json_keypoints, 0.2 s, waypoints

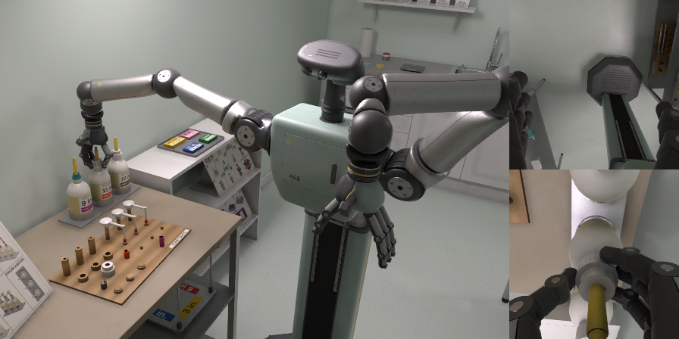R 202 -853 176, 1 1 -100, 34 -94 -1, 35, tips 0 -24 144, 23 15 144, 0 28 147, -23 18 145. L 426 234 420, 0 0 -100, 0 -100 0, 126, tips 0 76 145, 23 -74 147, 0 -74 147, -23 -74 147. Base. Camera 1174 480 940, -75 -49 -44, -56 83 5
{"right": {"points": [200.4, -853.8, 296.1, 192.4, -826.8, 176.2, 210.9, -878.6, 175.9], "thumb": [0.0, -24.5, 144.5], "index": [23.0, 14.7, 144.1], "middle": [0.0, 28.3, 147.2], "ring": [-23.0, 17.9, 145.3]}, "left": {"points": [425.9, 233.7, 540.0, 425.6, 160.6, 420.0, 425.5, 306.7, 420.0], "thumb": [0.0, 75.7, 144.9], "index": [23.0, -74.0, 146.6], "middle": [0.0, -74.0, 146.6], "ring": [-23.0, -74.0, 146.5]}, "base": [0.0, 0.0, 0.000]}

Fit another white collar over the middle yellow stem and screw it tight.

{"right": {"points": [198.2, -855.1, 297.3, 189.6, -827.2, 177.4, 208.8, -881.7, 177.3], "thumb": [0.0, -25.4, 143.7], "index": [23.0, 15.8, 144.2], "middle": [0.0, 29.3, 147.2], "ring": [-23.0, 19.0, 145.3]}, "left": {"points": [424.7, 233.4, 540.5, 424.6, 160.3, 420.5, 424.4, 306.4, 420.4]}, "base": [-0.1, -0.2, -0.001]}
